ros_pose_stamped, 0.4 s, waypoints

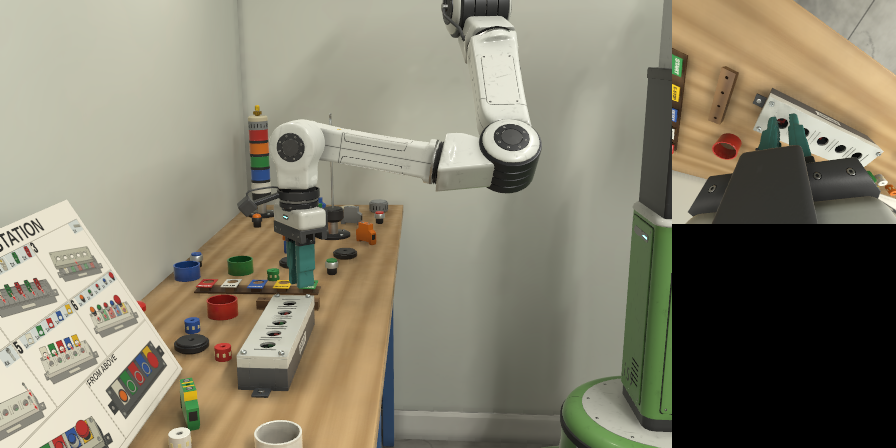R 634 328 95, 0 0 -100, -62 78 0, 16. Base. Camera 435 1451 459, 12 -97 -23, -99 -12 -3
pose: {position: {x: 0.6342, y: 0.3283, z: 0.0952}, orientation: {x: -0.328, y: 0.945, z: 0.000, w: 0.002}}
gripper: {position: 0.0163}
base: {forward: 0.0000, left: 0.0000, turn_left: 0.000}

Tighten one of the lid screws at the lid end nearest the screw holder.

pose: {position: {x: 0.6285, y: 0.3033, z: 0.0732}, orientation: {x: -0.377, y: 0.926, z: 0.000, w: 0.002}}
